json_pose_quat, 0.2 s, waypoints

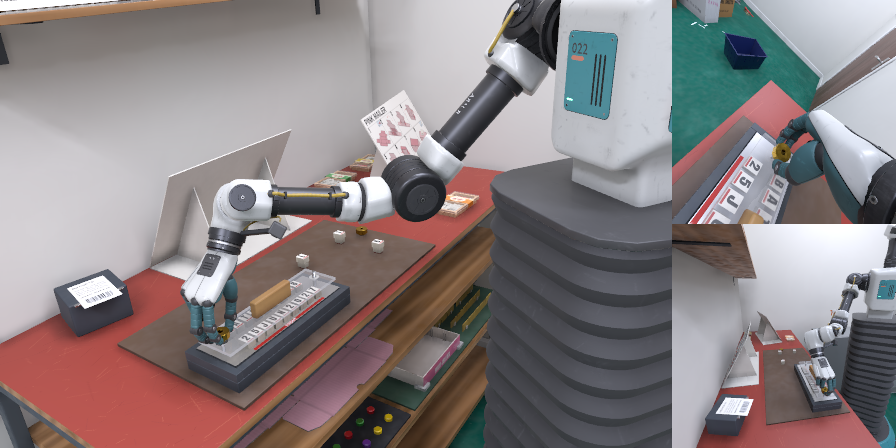R 592 -238 89, -1 0 -100, 75 66 -1, 22, tips 15 29 124, 24 65 125, 6 67 125, -10 41 58, -21 39 53. Base. Camera 641 618 637, -28 -87 -40, -94 33 -7
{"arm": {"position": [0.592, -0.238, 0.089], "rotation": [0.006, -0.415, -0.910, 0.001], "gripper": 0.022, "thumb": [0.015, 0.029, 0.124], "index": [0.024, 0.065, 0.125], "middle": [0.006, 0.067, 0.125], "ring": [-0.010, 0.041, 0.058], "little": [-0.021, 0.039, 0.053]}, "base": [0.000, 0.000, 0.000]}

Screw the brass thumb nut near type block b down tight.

{"arm": {"position": [0.593, -0.237, 0.090], "rotation": [0.004, -0.749, -0.663, 0.001], "gripper": 0.007, "thumb": [0.017, 0.041, 0.120], "index": [0.023, 0.060, 0.124], "middle": [0.006, 0.059, 0.123], "ring": [-0.010, 0.041, 0.056], "little": [-0.021, 0.040, 0.052]}, "base": [0.000, 0.000, -0.001]}
